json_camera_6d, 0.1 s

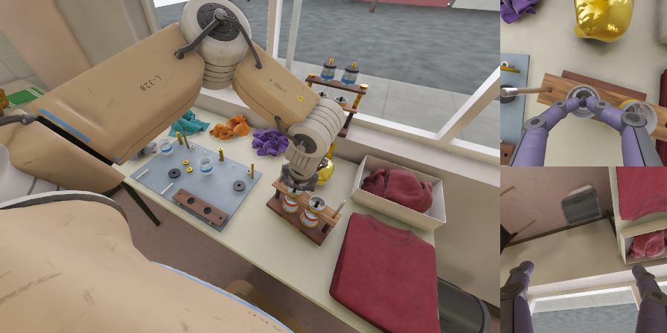R 603 155 202, 32 41 85, -63 -58 52, 126, tips 0 -74 146, 0 74 147. L 143 62 590, 13 39 91, 91 31 -26, 4, tips 0 10 145, 0 -11 146. Base. Head 36 48. Camera 626, 0 -67 -74
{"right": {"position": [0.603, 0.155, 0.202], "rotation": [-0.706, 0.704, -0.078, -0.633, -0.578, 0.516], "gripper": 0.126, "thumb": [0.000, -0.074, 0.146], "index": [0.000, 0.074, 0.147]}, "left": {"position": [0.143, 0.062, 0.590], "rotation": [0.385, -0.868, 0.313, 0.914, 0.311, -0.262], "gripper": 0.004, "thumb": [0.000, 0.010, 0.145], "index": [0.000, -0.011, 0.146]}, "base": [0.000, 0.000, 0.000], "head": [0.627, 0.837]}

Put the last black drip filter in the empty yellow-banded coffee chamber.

{"right": {"position": [0.603, 0.154, 0.202], "rotation": [-0.706, 0.704, -0.078, -0.633, -0.577, 0.517], "gripper": 0.126, "thumb": [0.000, -0.074, 0.146], "index": [0.000, 0.074, 0.147]}, "left": {"position": [0.143, 0.062, 0.590], "rotation": [0.385, -0.868, 0.312, 0.914, 0.311, -0.262], "gripper": 0.003, "thumb": [0.000, 0.011, 0.145], "index": [0.000, -0.012, 0.146]}, "base": [0.000, 0.000, 0.000], "head": [0.626, 0.837]}
